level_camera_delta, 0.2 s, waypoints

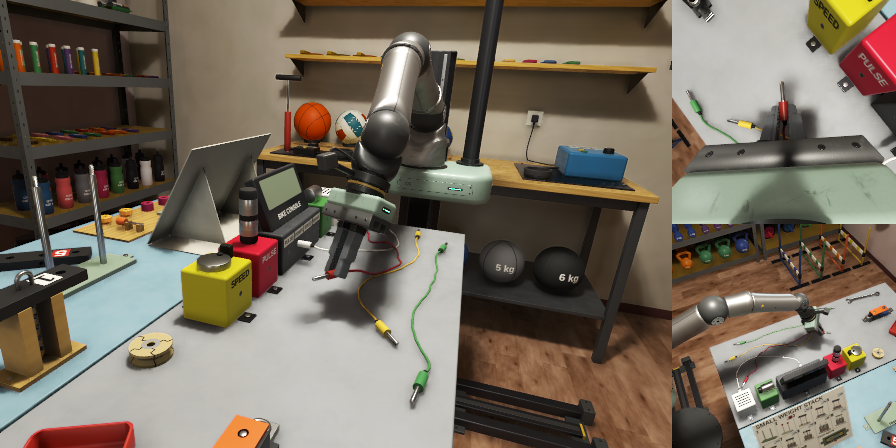R 16 272 599, -30 89 -34, -63 8 77, 12. Base. Camera 347, 2 32 95, 100 -5 0

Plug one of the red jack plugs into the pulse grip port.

R485501519497535498488 B500500500
